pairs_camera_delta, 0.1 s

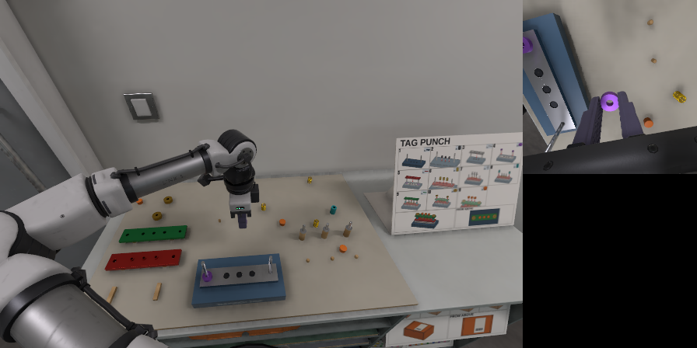R -51 123 582, 0 78 62, -8 -62 78, 21. Base. Head -5 39. Camera 1460, 0 -78 -63

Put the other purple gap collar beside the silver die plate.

position x=+30 y=+17 z=-44 rotation rx=-0.4 ry=+0.1 rz=-0.1 grip=-21
